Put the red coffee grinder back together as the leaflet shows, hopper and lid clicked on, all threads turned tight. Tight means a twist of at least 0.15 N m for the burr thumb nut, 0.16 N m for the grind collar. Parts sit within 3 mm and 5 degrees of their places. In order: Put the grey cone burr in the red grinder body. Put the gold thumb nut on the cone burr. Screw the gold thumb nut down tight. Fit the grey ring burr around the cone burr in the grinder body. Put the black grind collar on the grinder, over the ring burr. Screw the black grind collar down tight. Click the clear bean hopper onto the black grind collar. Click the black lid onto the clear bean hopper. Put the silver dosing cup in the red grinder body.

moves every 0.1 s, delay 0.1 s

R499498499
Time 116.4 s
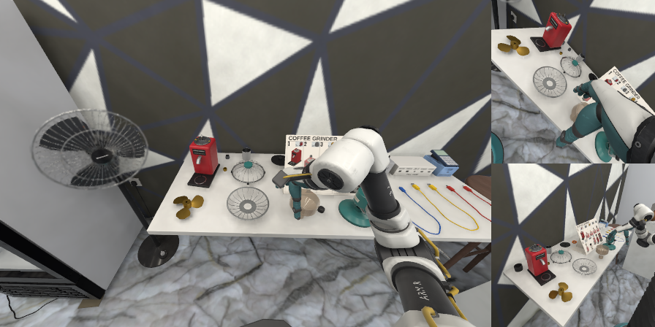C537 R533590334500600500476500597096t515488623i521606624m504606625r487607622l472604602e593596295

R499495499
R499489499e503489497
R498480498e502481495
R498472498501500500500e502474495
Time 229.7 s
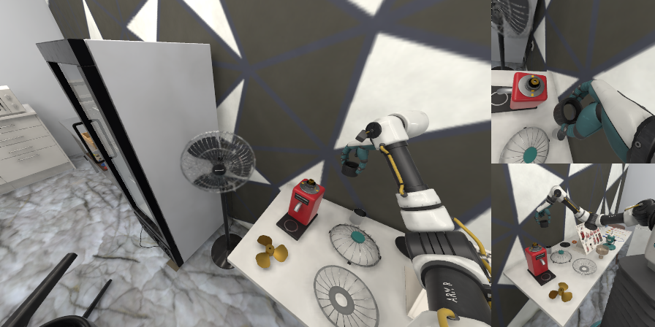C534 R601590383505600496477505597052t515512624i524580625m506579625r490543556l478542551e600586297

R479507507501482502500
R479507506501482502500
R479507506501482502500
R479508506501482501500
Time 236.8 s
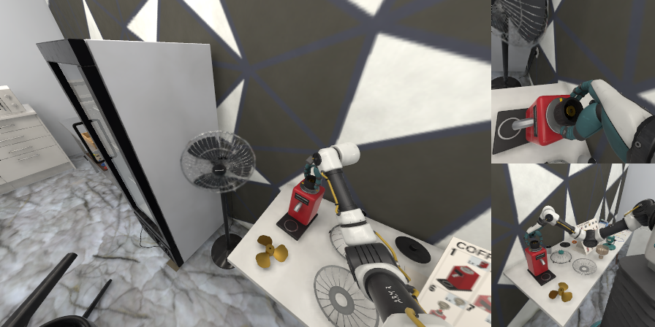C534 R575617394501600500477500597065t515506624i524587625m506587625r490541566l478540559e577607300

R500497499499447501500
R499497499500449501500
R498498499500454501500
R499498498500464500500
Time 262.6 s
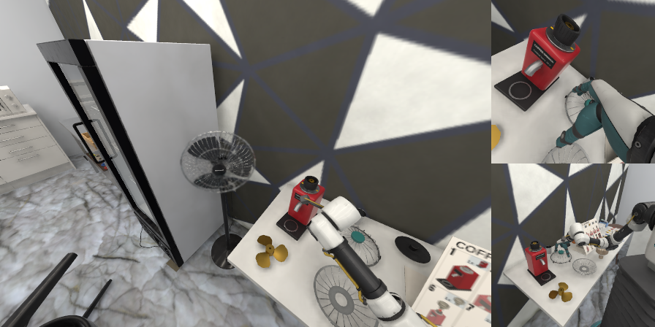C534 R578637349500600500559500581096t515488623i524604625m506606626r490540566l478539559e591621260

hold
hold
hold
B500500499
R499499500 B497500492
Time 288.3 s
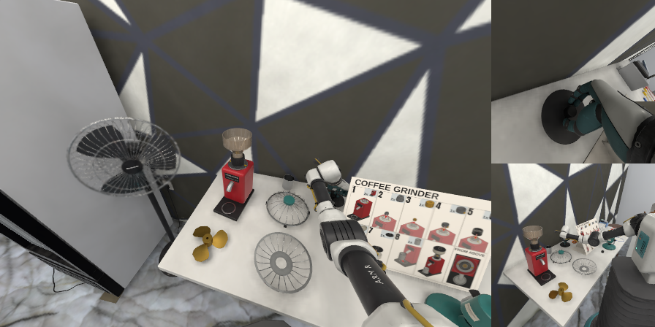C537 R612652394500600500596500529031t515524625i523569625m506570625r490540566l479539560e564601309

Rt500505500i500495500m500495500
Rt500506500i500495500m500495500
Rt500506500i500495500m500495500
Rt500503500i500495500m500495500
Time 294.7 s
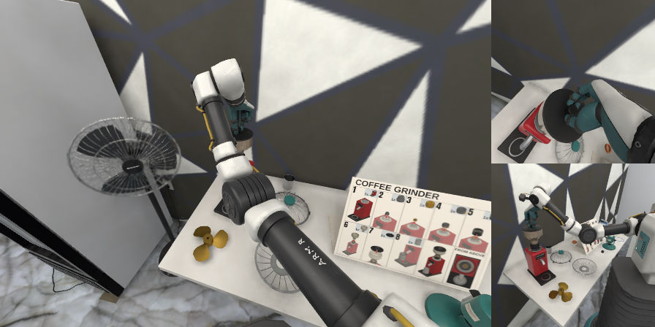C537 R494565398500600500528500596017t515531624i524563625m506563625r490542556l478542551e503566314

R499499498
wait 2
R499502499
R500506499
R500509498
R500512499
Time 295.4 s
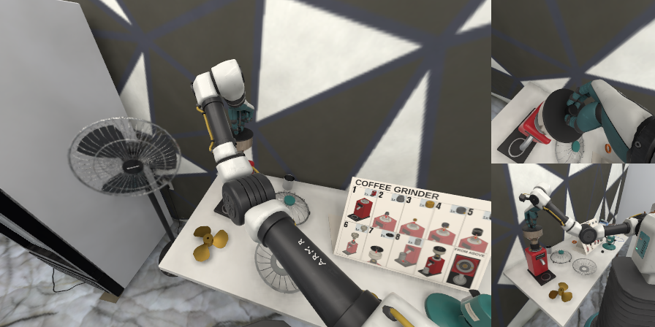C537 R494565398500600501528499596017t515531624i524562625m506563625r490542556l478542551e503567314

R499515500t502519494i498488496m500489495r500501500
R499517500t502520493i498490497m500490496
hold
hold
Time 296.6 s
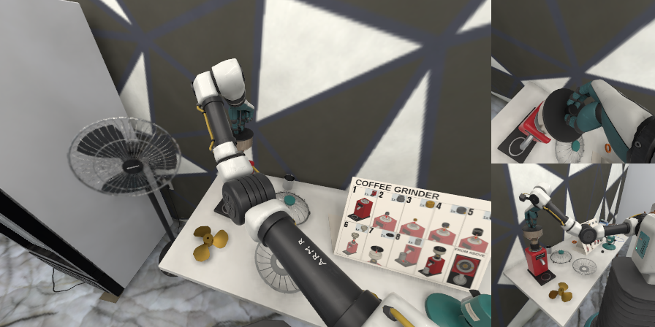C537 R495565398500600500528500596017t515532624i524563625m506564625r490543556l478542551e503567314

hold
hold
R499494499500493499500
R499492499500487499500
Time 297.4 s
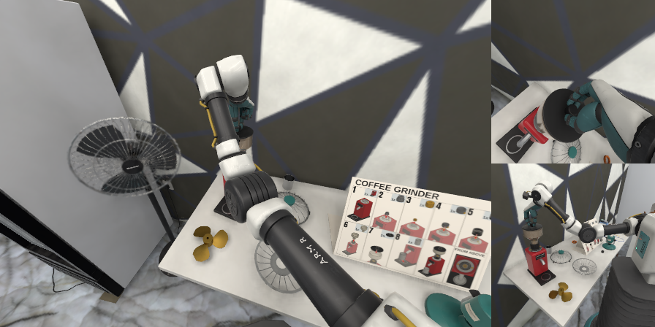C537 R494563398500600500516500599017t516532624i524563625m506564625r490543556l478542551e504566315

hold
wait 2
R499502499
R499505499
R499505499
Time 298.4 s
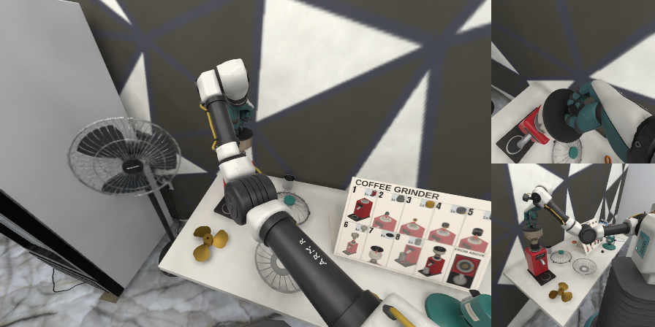C537 R494565398500600500516500599017t515532624i524563625m506564625r490543556l478542551e504568315

R499505498
R499508499
R499511499
R499514499
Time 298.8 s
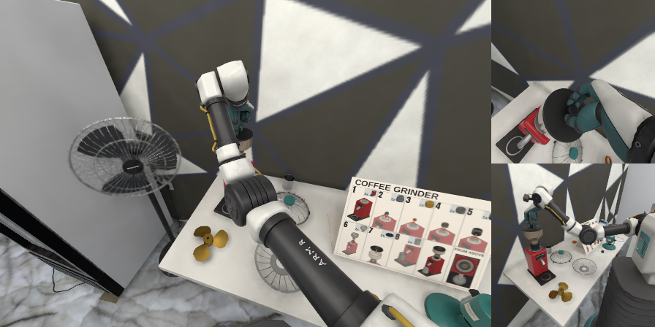C537 R494566398500600501516499599017t515532624i524563625m506564625r490543556l478542551e504568315

R499516500
R499517500
hold
hold
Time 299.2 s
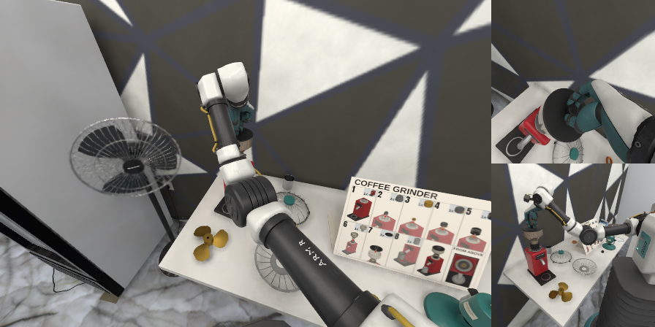C536 R494566399499600502516498599017t515532624i524563625m506564625r490543556l478542551e504569316

R499512500
R499508499
R499504499
R499501499
R499498498
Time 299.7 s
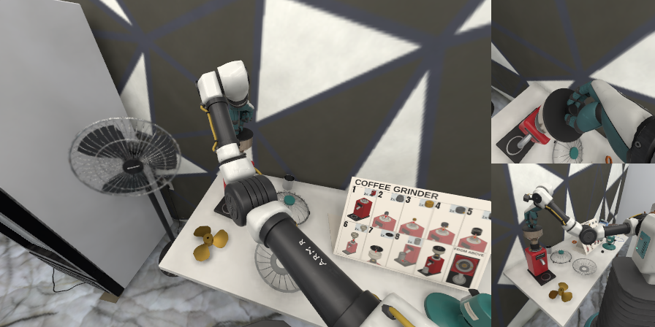C537 R494565398500600501516500599017t516532624i524563625m506564625r490543556l478542551e504568315

R499496498
R499495498
hold
hold
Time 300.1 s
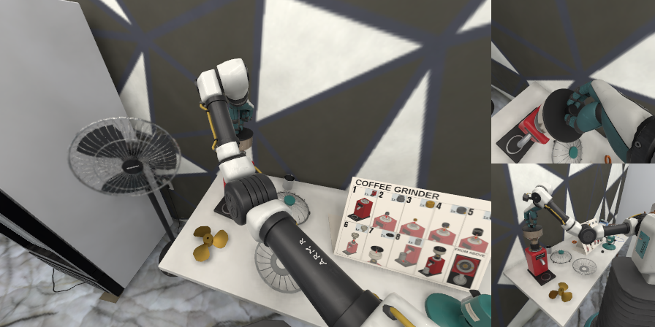C537 R494565398500600500516500599017t515532624i524563625m506564625r490543556l478542551e504567314

hold
hold
R499495499501506500500
R499492500501512500500
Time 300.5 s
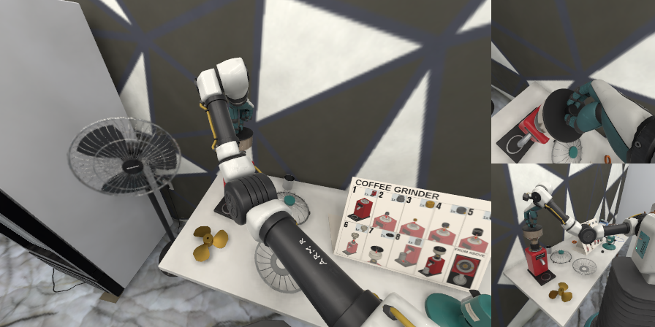C537 R494564398500600500519500598017t515532624i524563625m506564625r490543556l478542551e504567314

R498493499500511500500
hold
hold
R500498499
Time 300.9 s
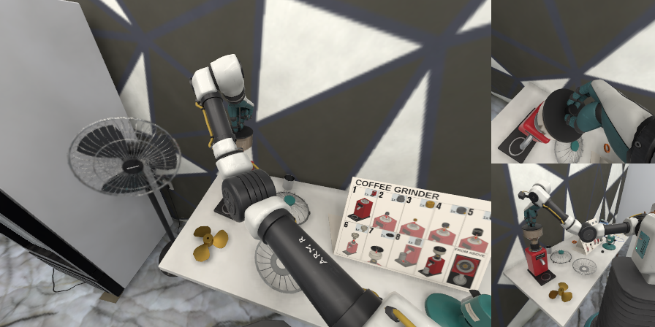C537 R494563398500600500528500596017t515532624i524563625m506564625r490543556l478542551e503564314

hold
hold
hold
R499502498
R500506498
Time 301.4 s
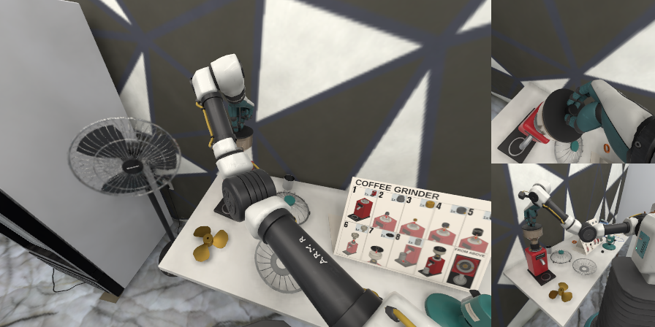C537 R494563398500600500528500596017t515532624i524563625m506564625r490543556l478542551e503564314

R500506498
hold
hold
hold
R499502499
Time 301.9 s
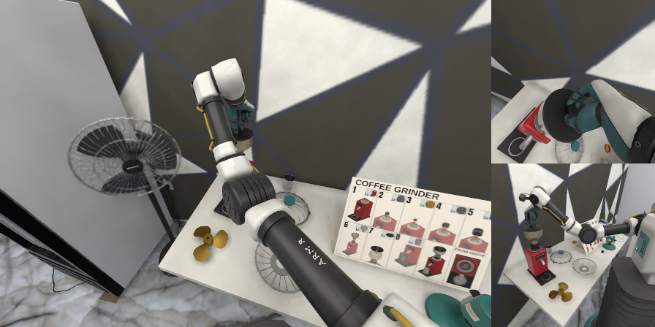C537 R494565398500600500528500596017t515532624i524563625m506564625r490543556l478542551e503566314

R499506499
R499509498
R499512499
R499515500
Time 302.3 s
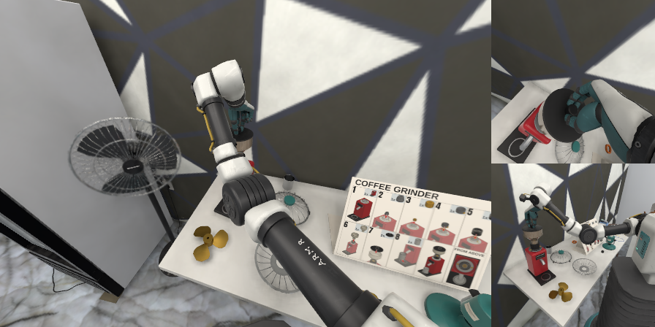C537 R494566398500600501528499596017t516532624i524563625m506564625r490543556l478542551e503568315

R499518500
hold
R499518500
hold
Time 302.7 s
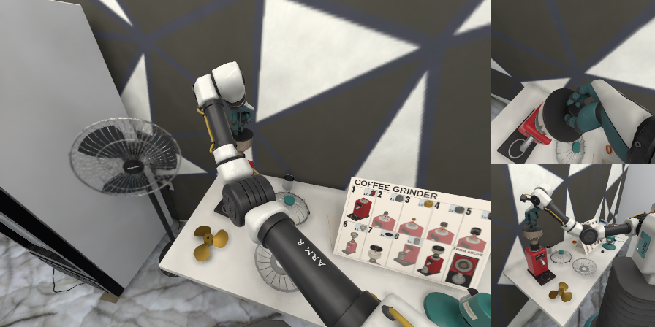C536 R494566399499600502528498596017t516532624i524563625m506564625r490543556l478542551e503568315

hold
R499513500
R499508499
R499505499
R499501499
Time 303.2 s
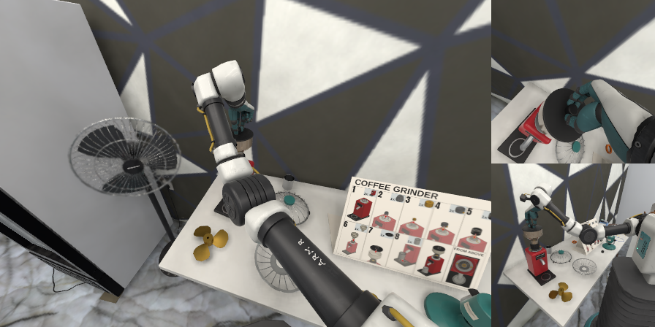C537 R494566398500600501528499596017t516532624i524563625m506564625r490543556l478542551e503567315

R499498498
R499496498
hold
R499496497
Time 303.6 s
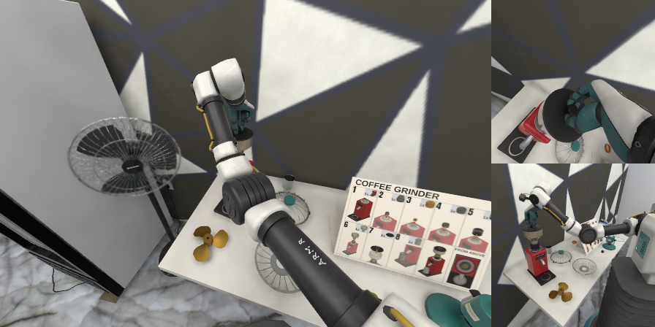C537 R494565398500600500528500596017t516532624i524563625m506564625r490543556l478542551e503566314

hold
hold
hold
R499495499500493500500
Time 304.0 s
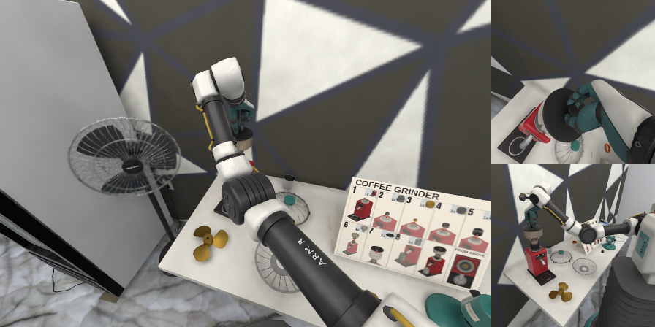C537 R494565397500600500528500596017t516532624i524563625m506564625r490543556l478542551e503566314

R500492500500487500500
R501492500500490500500
R500496499500496500500
hold
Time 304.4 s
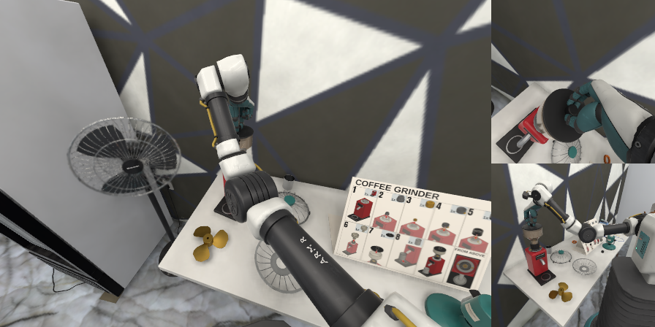C537 R495563398500600500516500599017t516532624i524563625m506564625r490543556l478542551e504566315

R498499499
R499498499
hold
hold
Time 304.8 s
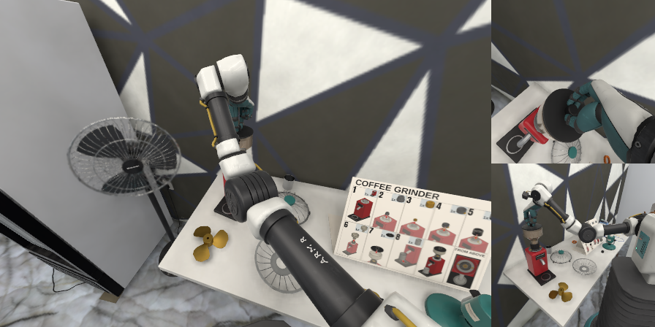C537 R494563398500600500516500599017t516532624i524563625m506564625r490543556l478542551e504566315

hold
hold
R499503498
R499507498
R499506498
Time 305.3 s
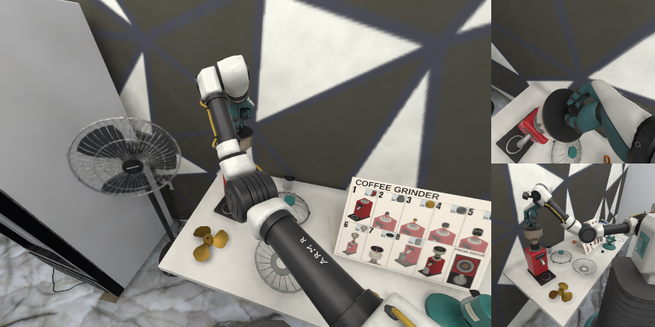C537 R494565398500600500516500599017t516532624i524563625m506564625r490543556l478542551e504567315

hold
hold
R499503498
R499507498
R499510499
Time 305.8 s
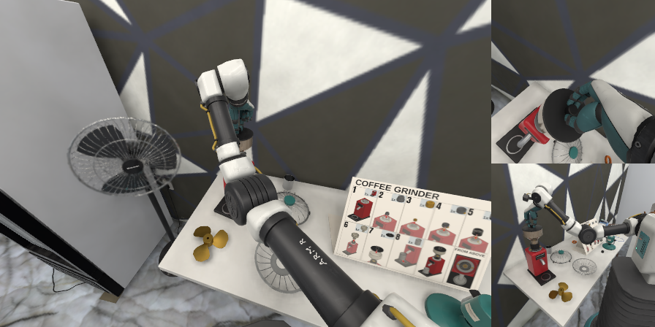C537 R494565398500600500516500599017t516532624i524563625m506564625r490543556l478542551e504568314

R499514499
R499517500
R499519500
R499519500
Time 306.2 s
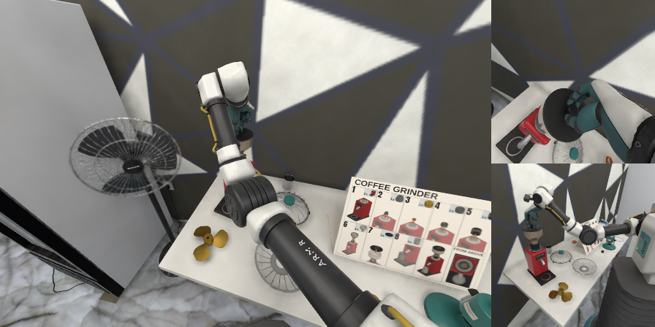C536 R494566399499600502516498599017t516532624i524563625m506564625r490543556l478542551e504569315

hold
hold
R499514500
R499509499
R499505499
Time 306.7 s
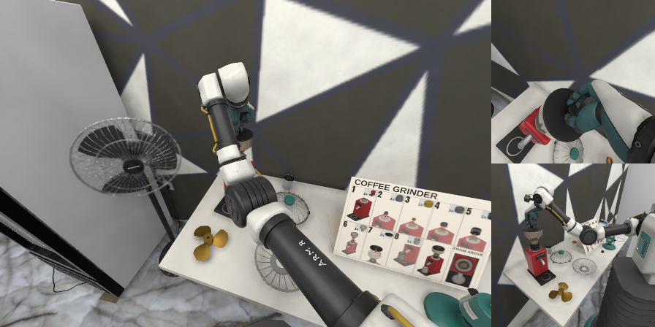C536 R494566398499600502516499599017t516532624i524564625m506564625r490543556l478542551e504569315

R499501498
R499498498
R499496498
R499495497
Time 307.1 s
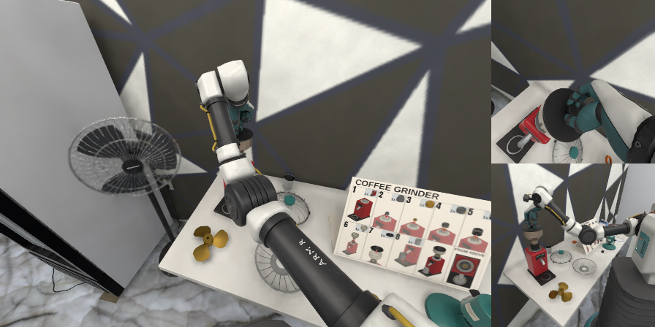C537 R494566398500600500516500599017t516532624i524563625m506564625r490543556l478542551e504568314

hold
hold
Rt501516495i499492498m500493497
R499495497t500505498i500497499m500497499
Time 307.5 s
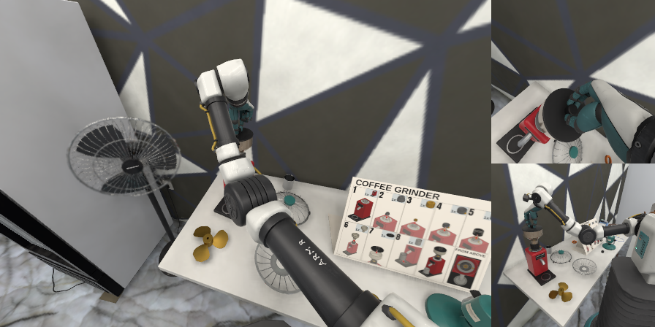C537 R494565397500600500516500599017t516532624i524564625m506564625r490543556l478542551e504568314

Rt500499500i500501500m500501500
R499492498t500497500i500503500m500503500
R501482498t500495500i499504500m500504500
R505473498501501501500t500482500i500516499m500516499r500499502l500499501
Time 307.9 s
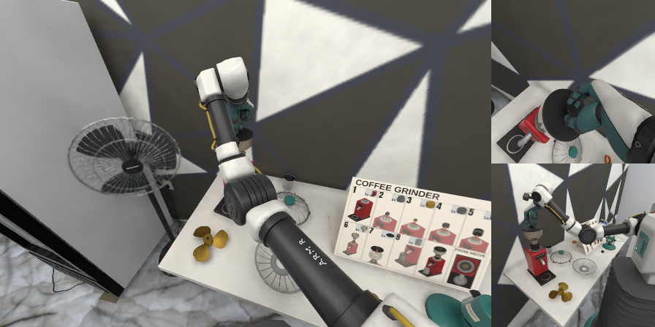C537 R494563397500600500516500599024t516529624i524568626m506568626r490543556l478542551e504566315

R522473499503504503500t500472500i499528499m500528499r500498506l501498506
R539483500504507505500t499473501i500525500m500525500r500499504
R551500500505510507500t499483500m500514500l500499502
R553514500506512508500r500500502l500500502
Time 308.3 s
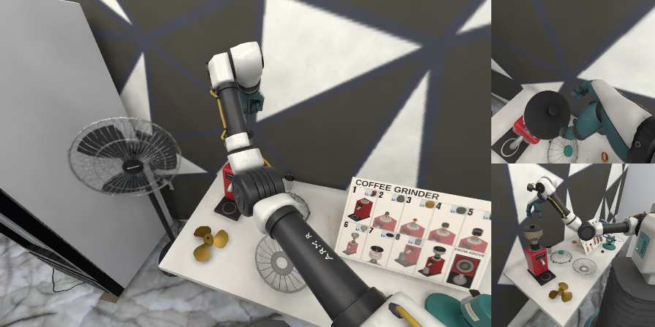C537 R508556398494600506525496597082t515499625i524596625m506596625r490541561l479539556e511567318

R550526499506513509500
R546530499507513509500l501499502
R543533498508514509500r500500502l500500502
R541535498508514509500r500500502
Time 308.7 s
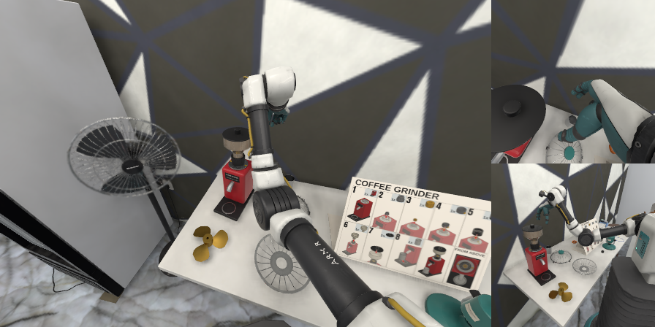C537 R526568398483597518543491590084t515497624i524597625m506597625r490541563l479539559e523585317

R538536498507514510500r500500502l500500501
R536537499507514510500
R533538499508515510500r500499501
R532539499508515510500
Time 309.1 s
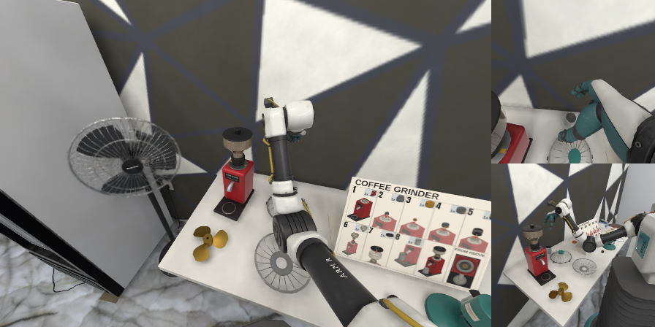C537 R541583399475591532561490578085t515497624i524597625m506597625r490541565l478539560e537602311

R531540499507514510500
R530542499507514510500
R530545499508515509500
R529547500508515509500
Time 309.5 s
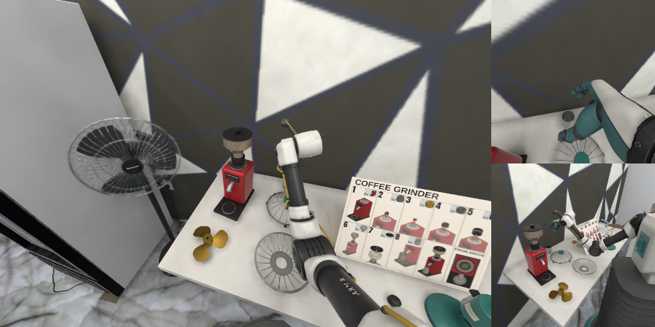C537 R552598399470585544575492565085t515497624i524597625m506597625r490540566l478539560e547612303

R527549501507514509500
R524550502507513509500
R520550504506511508500
R515548505505510507500
